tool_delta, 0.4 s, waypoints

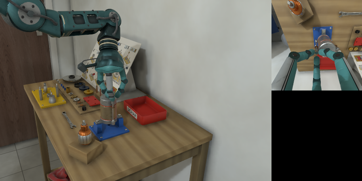R -71 335 751, 7 100 5, 1 -5 100, 14, tips 0 -15 152, 13 8 152, -13 8 152. Base. Camera 494, 1 39 92, 100 -2 0

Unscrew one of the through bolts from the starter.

R500499508501503482486t500508497i492495496m508495496 B500500500
